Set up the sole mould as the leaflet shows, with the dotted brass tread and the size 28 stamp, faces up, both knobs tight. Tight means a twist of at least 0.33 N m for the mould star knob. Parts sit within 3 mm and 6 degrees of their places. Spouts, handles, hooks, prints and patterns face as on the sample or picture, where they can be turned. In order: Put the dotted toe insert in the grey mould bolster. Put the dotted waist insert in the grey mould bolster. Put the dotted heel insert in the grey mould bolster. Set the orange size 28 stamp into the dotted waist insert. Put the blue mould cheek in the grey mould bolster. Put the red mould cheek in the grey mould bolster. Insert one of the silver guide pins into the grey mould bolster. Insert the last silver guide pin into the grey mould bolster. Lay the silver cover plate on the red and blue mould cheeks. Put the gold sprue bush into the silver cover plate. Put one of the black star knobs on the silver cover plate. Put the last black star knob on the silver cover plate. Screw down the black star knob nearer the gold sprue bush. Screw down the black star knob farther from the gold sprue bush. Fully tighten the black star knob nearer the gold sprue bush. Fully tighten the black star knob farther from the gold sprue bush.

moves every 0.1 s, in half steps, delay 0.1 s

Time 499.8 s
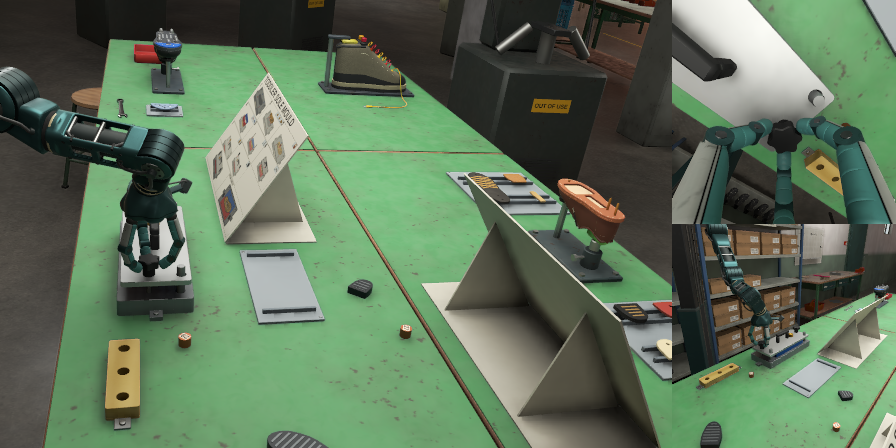C526 R431663520500600499539499408035t500476653i522513653m476514653e374592514

R500500500502596499500t500521489i474485484m526485485
R498498501500596500500t500521490i473484484m526485485
R498498501500598500500
R498498501500598500500
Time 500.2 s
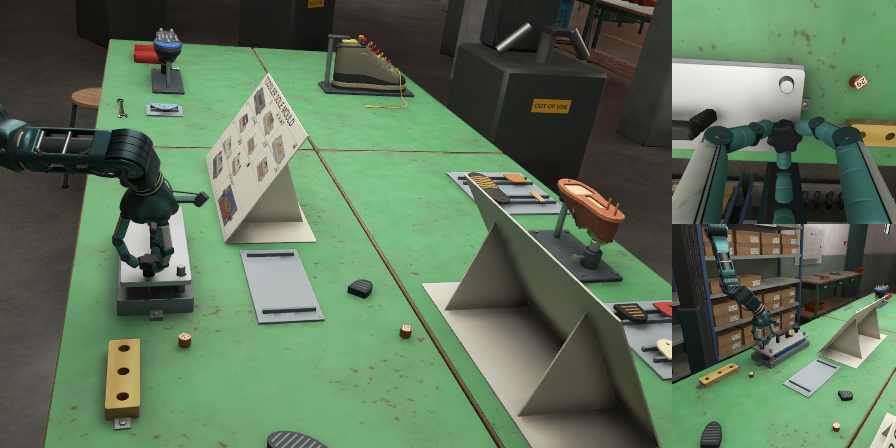C526 R431663520499600500469499405031t500477652i521512652m478513652e362605514

R496496502499596498500
R496498502499596498500t500517492i477487487m522487488
R496498502500598500500t500508497i490494496m510494496
R496496502500594500500t500499500i500500501m499500500
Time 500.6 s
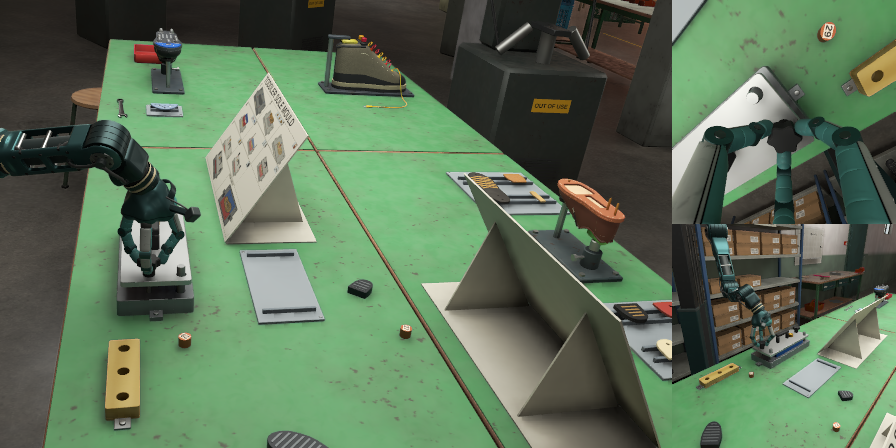C526 R431663520500600500414500449031t500477652i521512652m478513652e351612517

R497496503499564498500t500499500i501500500
R497498503497528499500t500499500i501501500m498501500
R499500503498506501500t500498500i501500499m498501500
Rt500496500i503502499m496502500
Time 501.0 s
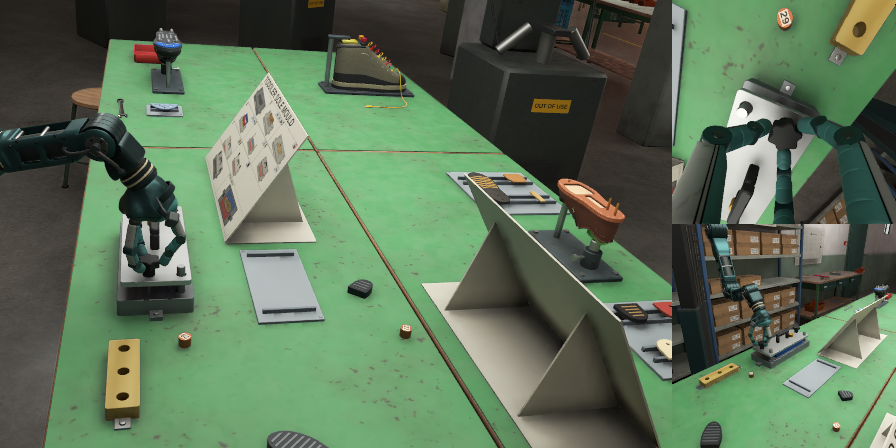C526 R431663520501600500401501485036t500475652i524514653m477513652e348615521

Rt500493500i505503499m495503500
Ri505503499
Ri503502500
hold
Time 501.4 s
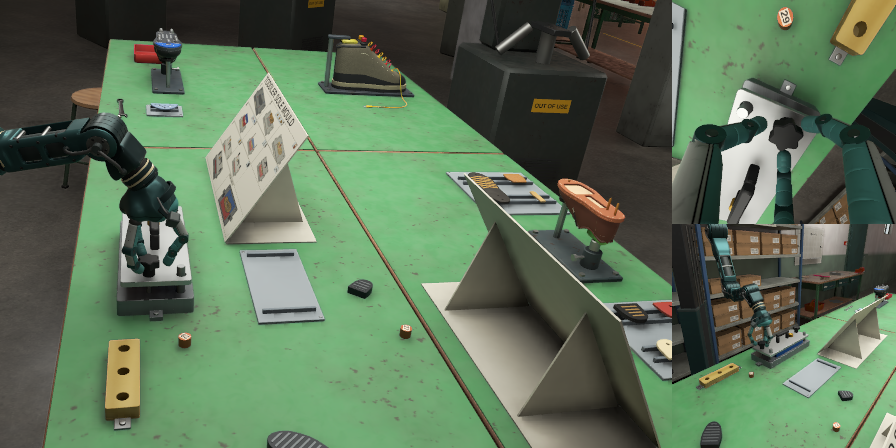C526 R431663520500600500401500485049t500468652i529517652m472516652e348614521

R497500499500478500500
R497502499500442500500
R499502498500414500500
R502500499500404500500
